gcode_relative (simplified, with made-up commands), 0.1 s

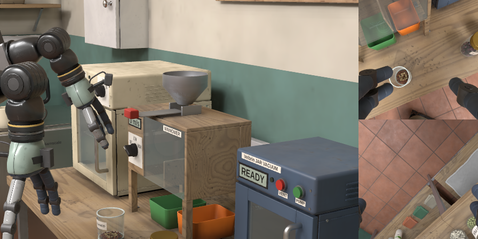R 682 -170 1082, 0 0 -100, 0 100 0, 126, tips 0 -75 146, 12 74 147, -12 74 147. L 657 231 1142, 38 23 -90, 33 -94 -10, 69, tips 0 47 146, 12 -39 147, -12 -39 147. Camera 1187 -1049 1465, -26 95 -20, 96 26 0

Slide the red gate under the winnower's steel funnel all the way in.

T2 G91 G1 X-2.5 Y8.7 Z4.1 A1.3 B-3.2 C2.1 S57.6
T2 M100 (thumb) 0.0 -2.7 0.0
